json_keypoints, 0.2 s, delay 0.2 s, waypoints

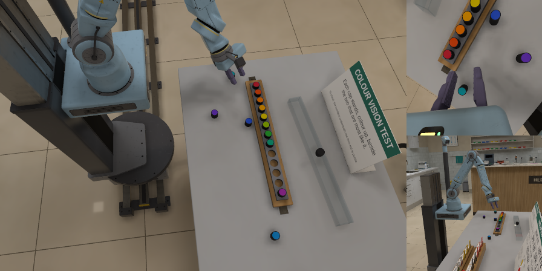R 480 -121 77, 38 -44 -81, -75 -66 0, 33. Base. Camera 320 -659 837, 4 42 -91, 99 -13 -2
{"arm": {"points": [434.3, -68.4, 174.3, 499.7, -103.6, 76.5, 460.0, -138.2, 76.5]}, "base": [0.0, 0.0, 0.000]}

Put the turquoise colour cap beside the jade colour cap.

{"arm": {"points": [413.1, -10.6, 152.3, 481.9, -39.2, 54.6, 445.7, -77.4, 54.5]}, "base": [0.0, -0.2, 0.000]}
